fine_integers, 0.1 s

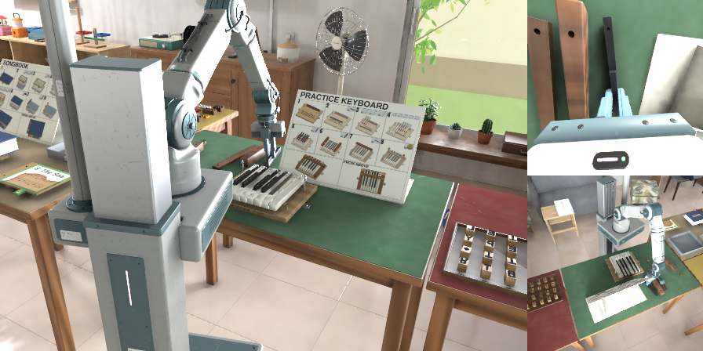R 576 -165 812, -2 -12 -99, -11 -99 12, 10. Base. Camera -880 -396 1431, 89 16 -43, 18 -98 2
57617,-16490,81192,30138,-1625,-187,985,0,0,0

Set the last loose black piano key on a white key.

57581,-16510,82659,30135,-1625,-177,0,-3,0,4
